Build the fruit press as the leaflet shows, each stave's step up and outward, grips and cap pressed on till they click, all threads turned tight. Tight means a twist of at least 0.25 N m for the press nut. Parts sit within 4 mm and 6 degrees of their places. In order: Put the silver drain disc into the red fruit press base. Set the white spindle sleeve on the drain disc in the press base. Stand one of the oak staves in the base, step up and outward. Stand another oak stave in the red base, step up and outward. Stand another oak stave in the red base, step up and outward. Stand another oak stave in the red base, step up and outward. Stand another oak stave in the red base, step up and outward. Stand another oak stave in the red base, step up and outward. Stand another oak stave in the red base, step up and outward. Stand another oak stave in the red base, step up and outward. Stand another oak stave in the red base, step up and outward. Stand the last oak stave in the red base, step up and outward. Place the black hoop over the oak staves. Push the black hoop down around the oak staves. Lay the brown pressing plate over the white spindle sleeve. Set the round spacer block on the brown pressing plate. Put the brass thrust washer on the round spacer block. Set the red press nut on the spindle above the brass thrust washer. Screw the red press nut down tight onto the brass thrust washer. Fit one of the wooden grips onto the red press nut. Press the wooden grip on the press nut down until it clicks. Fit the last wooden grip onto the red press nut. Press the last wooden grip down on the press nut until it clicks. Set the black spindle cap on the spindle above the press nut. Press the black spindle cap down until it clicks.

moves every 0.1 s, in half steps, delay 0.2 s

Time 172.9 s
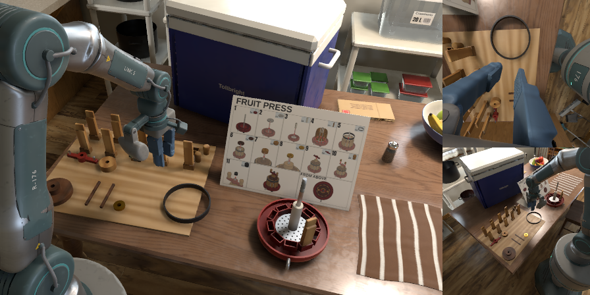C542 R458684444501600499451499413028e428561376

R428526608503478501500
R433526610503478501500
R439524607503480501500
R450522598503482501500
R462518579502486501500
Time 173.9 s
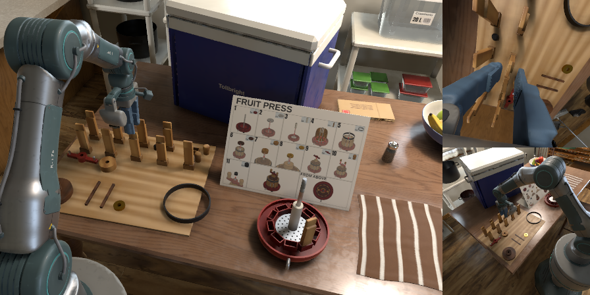C542 R430696490500600499481499402028e421580410

hold
hold
hold
R502498498
hold
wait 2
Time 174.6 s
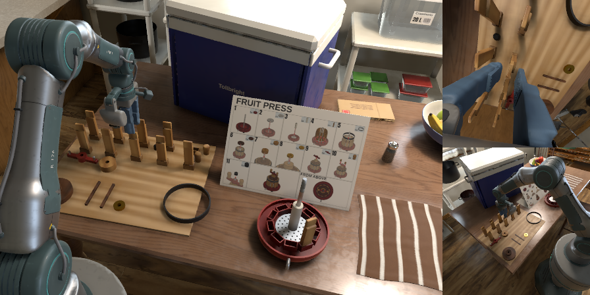C542 R430696490500600500481500402028e421580410

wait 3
R500514500500498500500
R500534500
R498548500
R498550500
R500548498500498498500
R500540498500498498497
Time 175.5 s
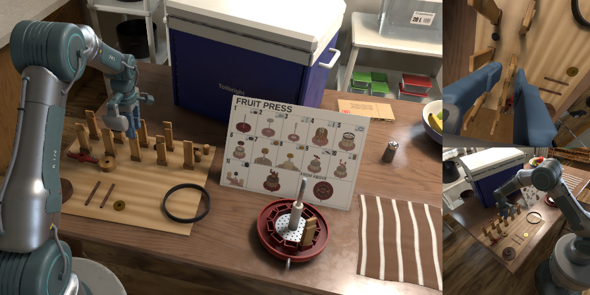C542 R430702490499600499481499402028e421583413

R500528500500500500500
R500516500
R500506500
hold
R500498498
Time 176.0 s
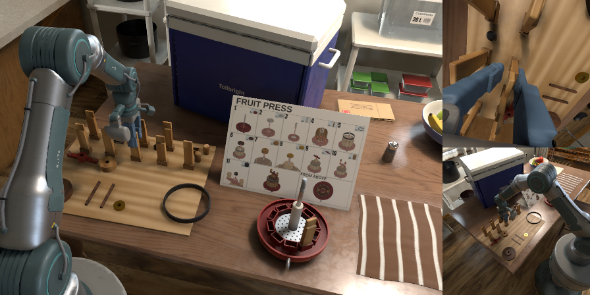C542 R430712491500600499482499402025e422587417

R500498498502500500475
hold
R500496498500500500500
hold
hold
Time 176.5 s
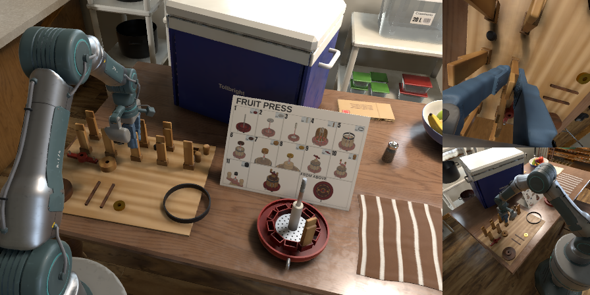C542 R430713491500600500482500402013e422587417

hold
R500474498
R500448498
R501426494
R505422485
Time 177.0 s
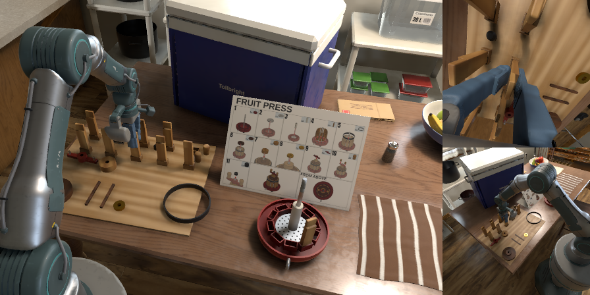C542 R430711491500600499482499402013e422587417

R515432461
R526450434
R540464407500502500500
R550472389
R559480383
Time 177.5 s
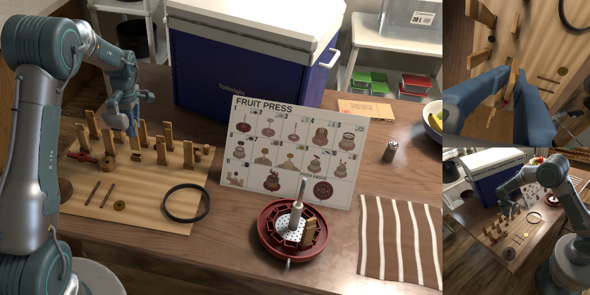C542 R432695485500600500482500402013e422576405

R563484384
R569488386498502498500
R574490390
R581492394498502498500
R587494396
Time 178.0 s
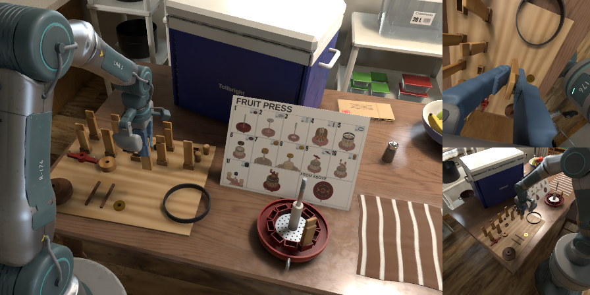C542 R448689454499600501481500402013e426564384

R594498403498502498500
R599498408
R602500415498502498500
R608500421
R613504428
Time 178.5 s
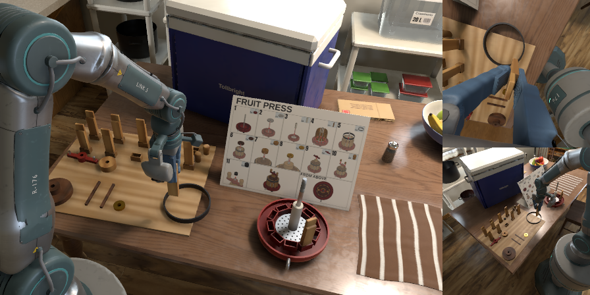C542 R471689428499600500479500402013e432560370

R618504433500502498500
R620506440
R623506445
R625508453497502497500
R628510460
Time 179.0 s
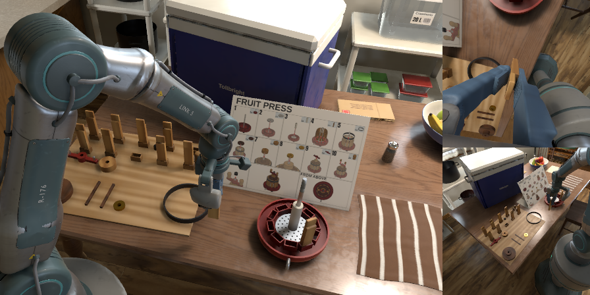C542 R500690410498600501478500402013e445562366

R630514467
R629516471500502498500
R618518478
R603520485
R576522491
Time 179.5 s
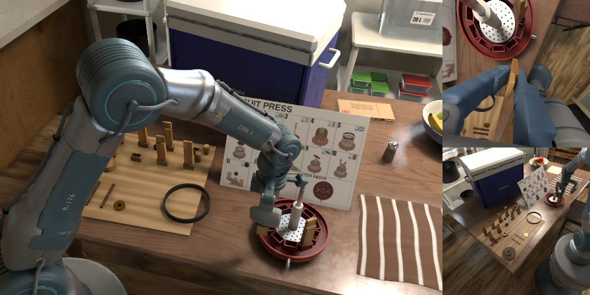C542 R533693401498600500477500403013e466572367

R548520494
R522512497
hold
hold
hold
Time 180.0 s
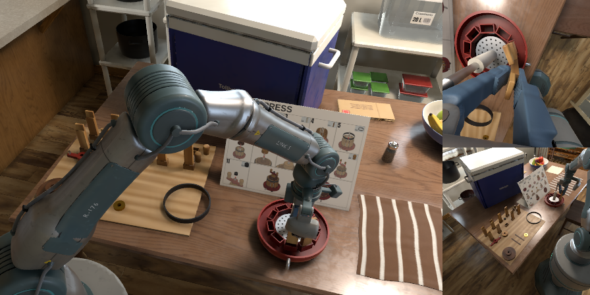C542 R551699398499600500476500403013e478582368

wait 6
R498496499
hold
hold
R496506501500502500500
R494516501
R496522501
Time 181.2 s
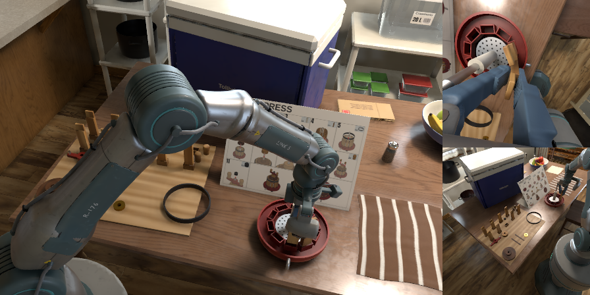C542 R551699399499600500476500403013e478582368

R498522499
R498524499
R498522499
R498512499
hold
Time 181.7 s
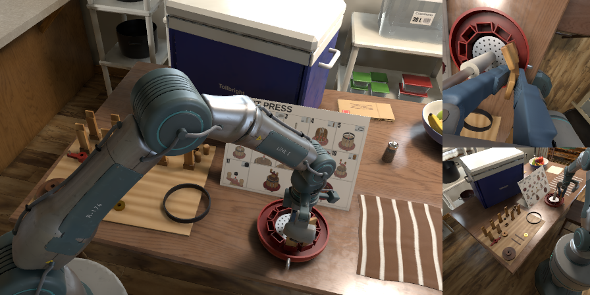C542 R551705399499600500475499403013e480584369

hold
R498498499500500500514
hold
hold
hold
hold
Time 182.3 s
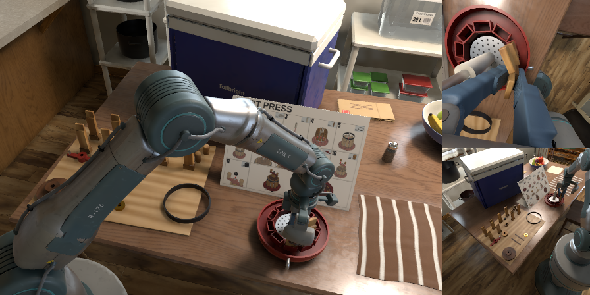C542 R551707399499600500475499403020e481585370

hold
R497492497
R497476497
R497452495
R499422496
R499402498
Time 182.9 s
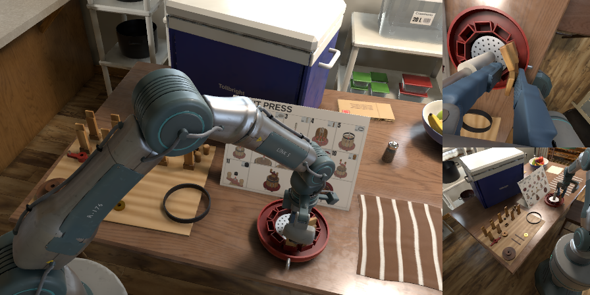C542 R550704399499600500475499403027e480584369

R494400502
R483410506
R460430521
R435450536
R410472552500498500500
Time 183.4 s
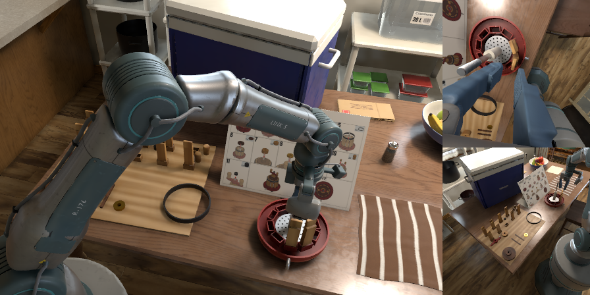C542 R548681400499600500475500403027e471576366

R396486562
R392496569500498502500
R392504570500498502500
R395510574
R395512577502498501500
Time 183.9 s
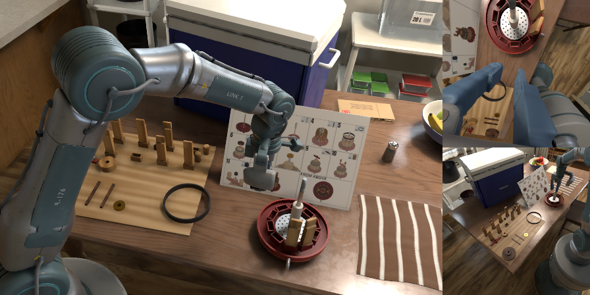C542 R524676415499600499477499403027e456567369

R398516578
R400518581502498501500
R403520584
R403522586500498502500
R405524587500496500500
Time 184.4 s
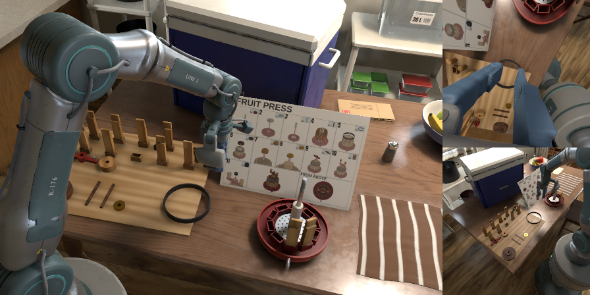C542 R498681436500600500478500402027e445565375

R409526588
R411526591502498502500
R414526594502498502500
R416528595
R417528594502498502500
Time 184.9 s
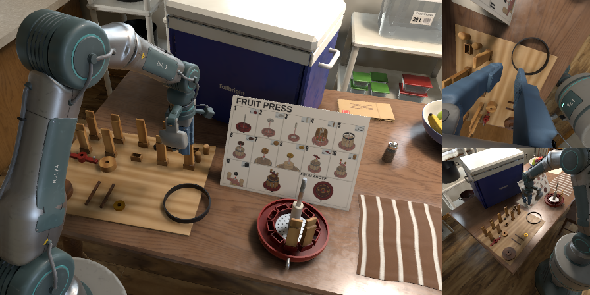C542 R474688459500600499480499402027e438568388

R426526588
R438524578
R455518560502498500500
R471512540
R485504519
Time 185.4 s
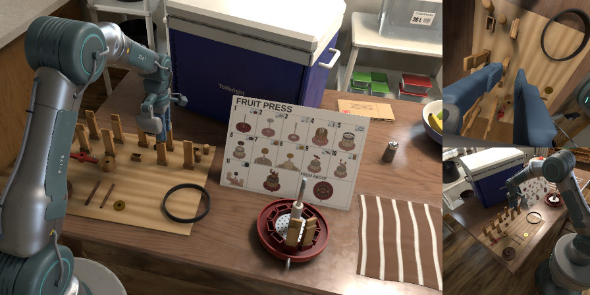C542 R455695481500600499481499402027e433577404

hold
hold
hold
hold
R500498498
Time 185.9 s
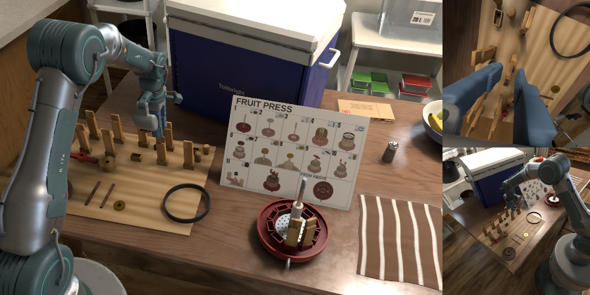C542 R452696485500600499482500402027e431580408

hold
R500498498
R500498498
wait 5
R500514498
R500532500
R500548500500500502500
R500550500
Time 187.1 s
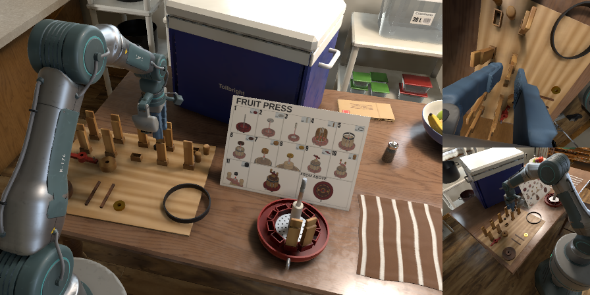C542 R453698485500600499482500402027e432580408

R500548498
R498540498
R498528498
R500516500
R500506500
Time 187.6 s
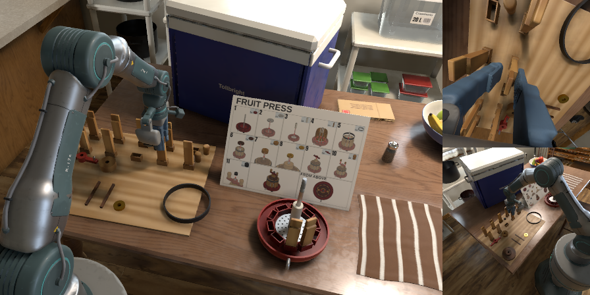C542 R453711486499600499482499402027e433586414

hold
hold
R498496498500500500473
hold
R500498498
hold
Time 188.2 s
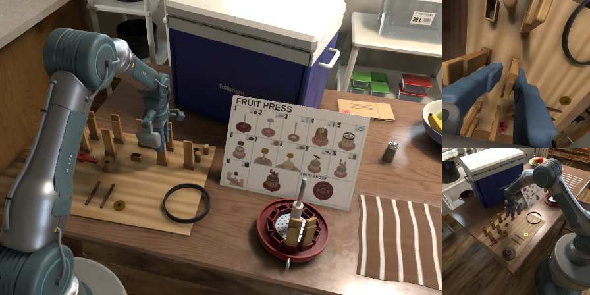C542 R453712486499600500482499402022e434587415

R500498498
hold
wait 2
R500476498
R500452498
R500426498
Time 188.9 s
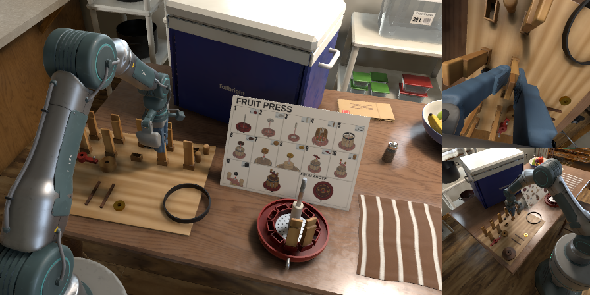C542 R453712486499600499482499402013e434587415

R501416494
R510424480500504500500
R525442461500508500500
R545462436498512500500
R560472416498516500500
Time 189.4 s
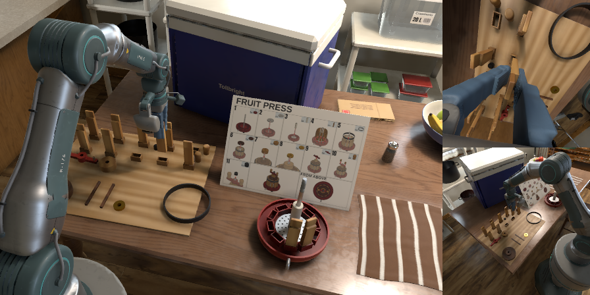C542 R455695483499600500480500402013e432580407

R570482405500520500500
R575486403499520498500
R579492404497520499500
R581496407497520499500
R584500408499520498500
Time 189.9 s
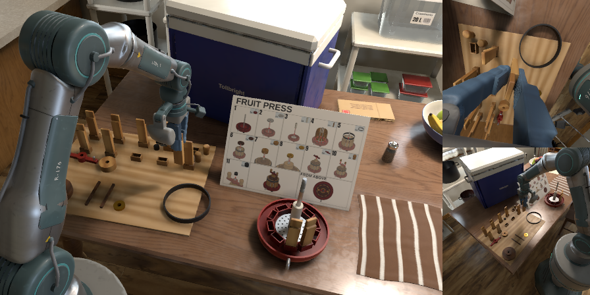C542 R472689461499600500465500406013e437570393

R584502408499520498500
R588502410499520498500
R591504415497520499500
R593508418497520499500
R594510421499520498500
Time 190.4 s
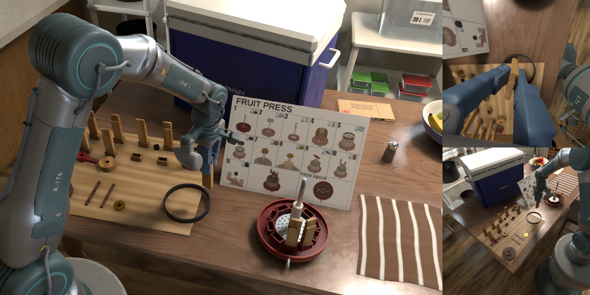C542 R495690438499600501448500414013e445567381

R597510422499522498500
R598510424499522498500
R601514428499520498500
R601514433499518498500
R591516442499518499500
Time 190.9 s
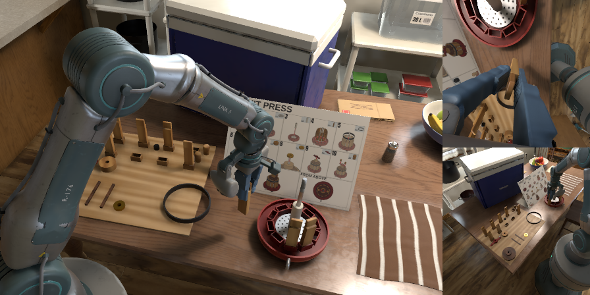C542 R520693418498600500433499426013e458570375

R576516452500516497500
R557516465500510497500
R537512479500506497500
R516508490
R504500495
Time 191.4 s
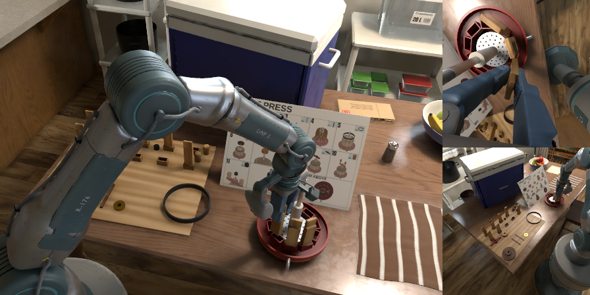C542 R540698405498600501424499435013e471577371

hold
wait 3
R497498500
hold
hold
hold
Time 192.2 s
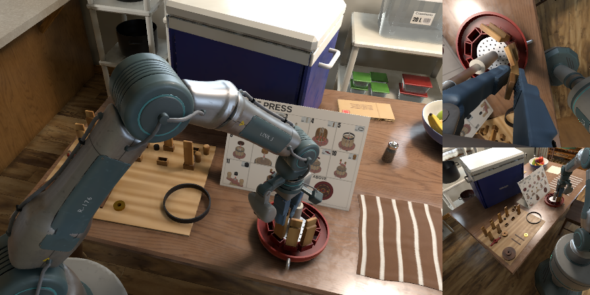C542 R542699405499600500423499436013e473578371

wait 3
R496506499
R496516499499500502500
R496522499
R498522499
R497522497
R497522497
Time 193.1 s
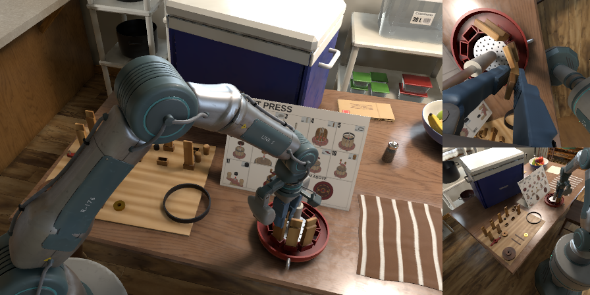C542 R541703405498600500423498436013e474580372

R497512497
R498502499
hold
hold
R498498499498500499514
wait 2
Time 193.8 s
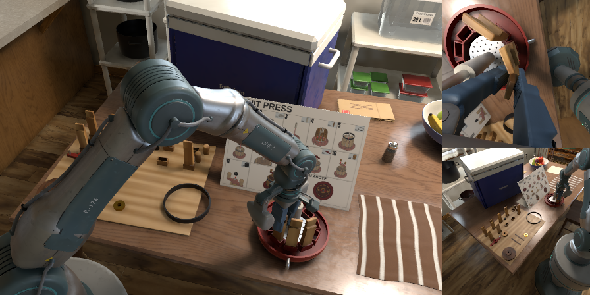C542 R541707405498600500423498436013e476582372

hold
hold
hold
R497486497
R495466496
R495438496
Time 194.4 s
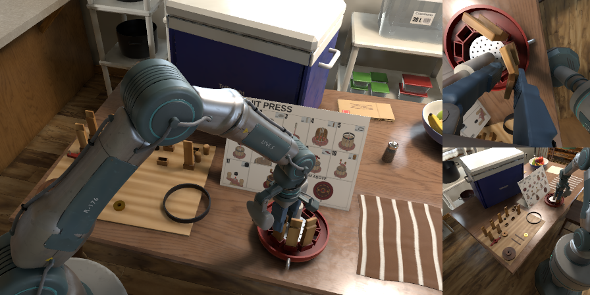C542 R541707405499600499423498436027e476582373

R497412497
R497404500
R493410505
R479430516502498501500
R458452532500494500500
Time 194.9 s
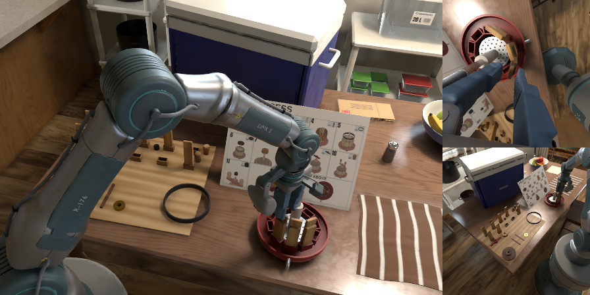C542 R541690405499600499423499436027e469575369

R434472551500490500500
R414484569500488500500
R404492577500486500500
R401498579501486501500
R401502580501486501500
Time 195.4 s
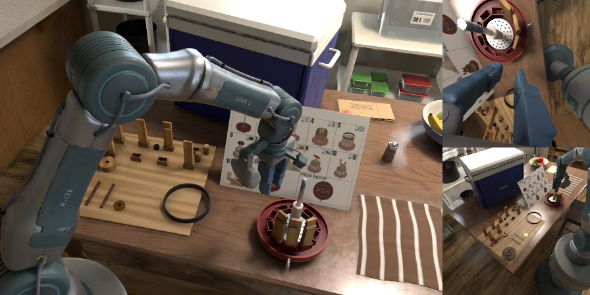C542 R528679415499600499428499431027e458569371

R402504580501486501500
R400506580501486501500
R399508579501486502500
R400508580501484502500
R400510580501484502500
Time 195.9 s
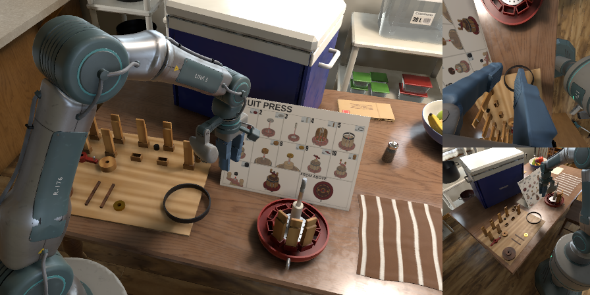C542 R503680437499600499437499422027e447566378

R400512580501486502500
R400514581501486502500
R400514582503486501500
R399512581503486501500
R400514579501486502500
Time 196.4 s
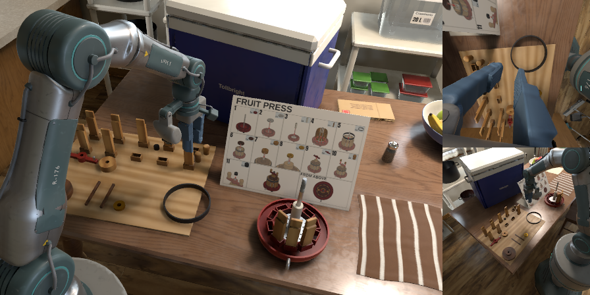C542 R477684458500600498448498415027e438568388

R403514581501486502500
R402516580503486501500
R401516579503486501500
R400516580501486502500
R402518581501484502500
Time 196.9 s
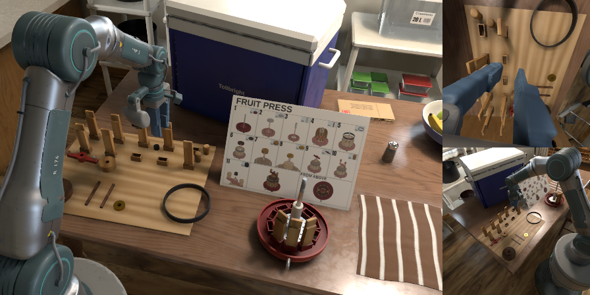C542 R451688479500600498459499409027e429574401

R403518581503486501500
R403518579503486501500
R407516575503486501500
R418516567502488501500
R436512553502490499500
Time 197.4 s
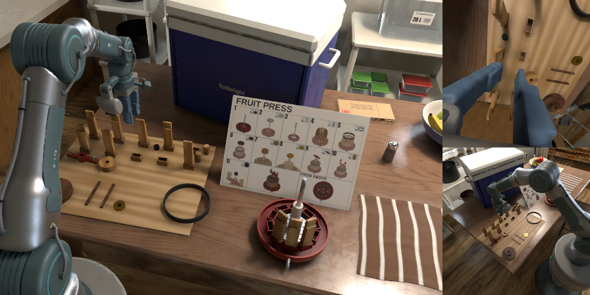C542 R425693500500600498472498404027e419586416

R455508536
R474502520502496501500
hold
R500496500
hold
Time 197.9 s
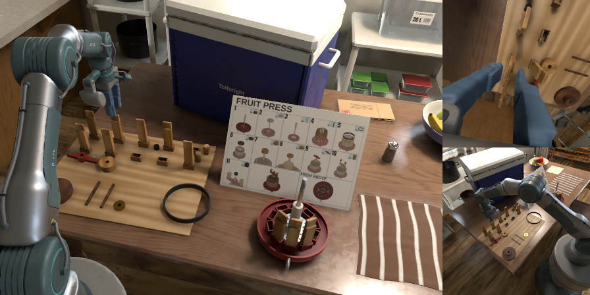C542 R410696513501600499479499402027e411596425

hold
hold
hold
R503498497
hold
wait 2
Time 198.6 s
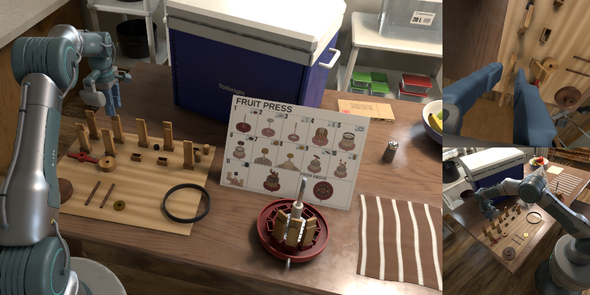C542 R410696513500600499480499402027e412596425

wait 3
R502514498
R502532498
R502548500
R502552500
R502548498
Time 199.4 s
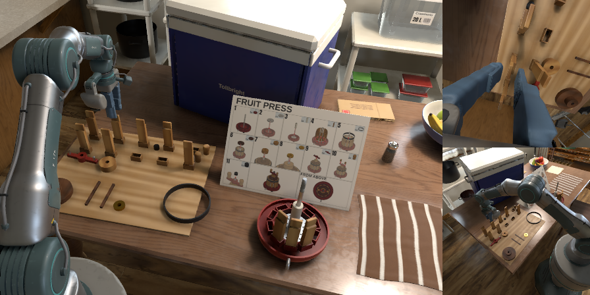C542 R410699513500600499480499402027e412597426

R500540498500500500500
R500528500
R500516502
R502506500
hold
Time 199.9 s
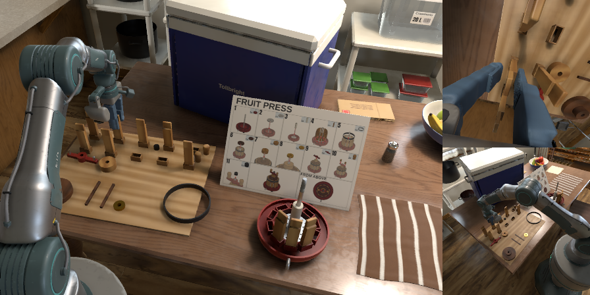C542 R410711513500600499480499402027e412603429

hold
R500496498500500500473
hold
hold
hold
hold
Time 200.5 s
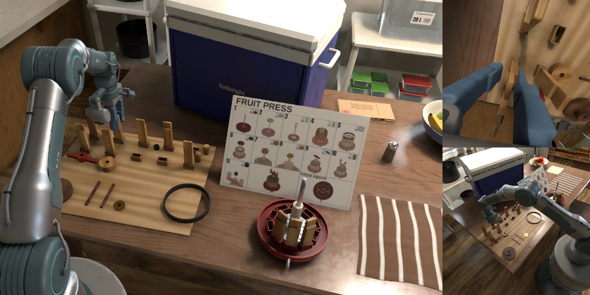C542 R410713514500600499480499402025e412604430

hold
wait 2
R502474498
R502448498
R503426495500502500500
R507422492500508500500
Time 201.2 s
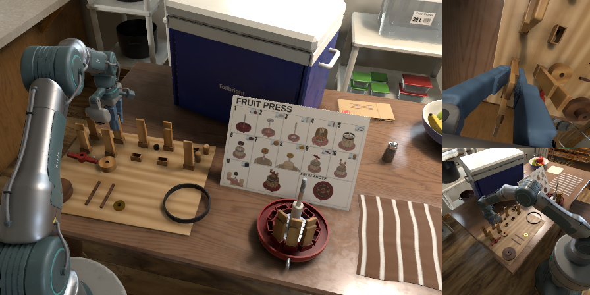C542 R410711514500600499480499402013e412603429

R521426485500520500500
R539436474500534500500
R559442460500552500500
R575440449500566500500
R583440441500574500500
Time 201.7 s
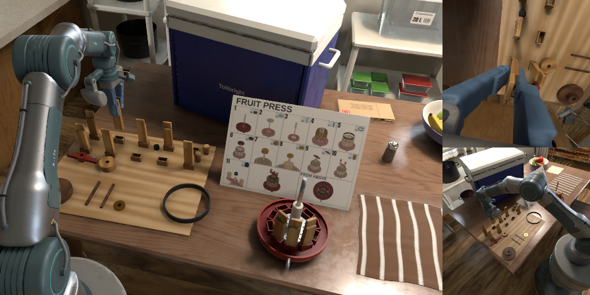C542 R414693511500600499466499406013e414593423

R587442439498576501500
R588446440497578500500
R587448440498578499500
R587450439498578499500
R588452438498578499500
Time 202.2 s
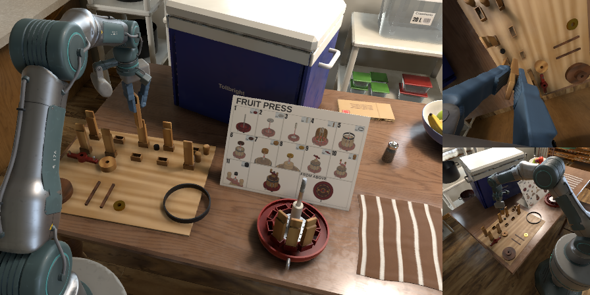C542 R436679497499600499415499447013e423580409

R587456439498578499500
R586458440498578498500
R585458440500578498500
R585458439500578498500
R586460439499578498500
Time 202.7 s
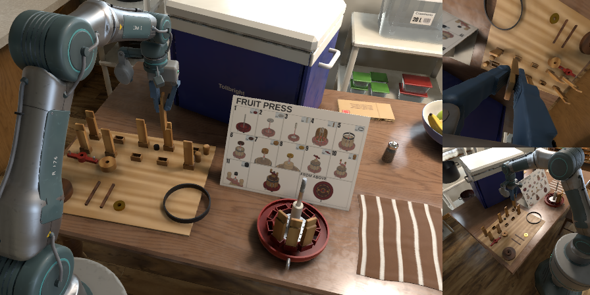C542 R459667482499600499401499516013e431571396

R586462438499578498500
R585466440499578498500
R585466439499580499500
R585468440498580499500
R585468439498578499500
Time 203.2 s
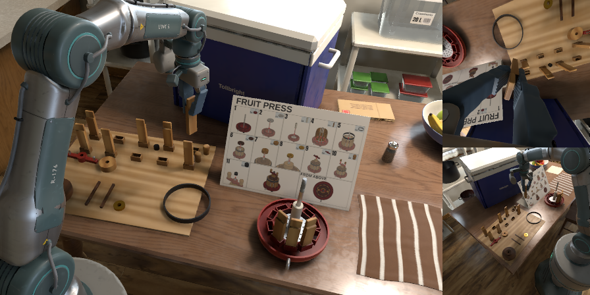C542 R482657466499600499436500577013e438567386

R585470440501578498500
R583472438500578498500
R583474438498578498500
R583476440498578500500
R584480441500578498500
